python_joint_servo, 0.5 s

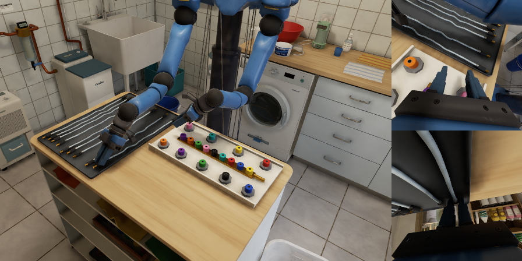R joints 10 41 58 -16 -57 22, 795 -396 30, 62 -34 -70, 48 88 0, 13. L joints -25 26 92 43 -99 122, 507 -146 72, -9 -70 -71, -99 12 0, 44. Torso joints 626. Base. Camera 1554 90 820, -79 -12 -60, -18 98 5
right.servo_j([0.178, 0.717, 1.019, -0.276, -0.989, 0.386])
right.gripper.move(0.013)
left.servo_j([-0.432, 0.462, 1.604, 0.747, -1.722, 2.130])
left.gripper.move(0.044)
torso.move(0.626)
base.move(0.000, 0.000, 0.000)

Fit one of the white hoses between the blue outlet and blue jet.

right.servo_j([0.216, 0.676, 1.439, -0.107, -1.290, 0.686])
right.gripper.move(0.000)
left.servo_j([-0.432, 0.459, 1.597, 0.746, -1.715, 2.123])
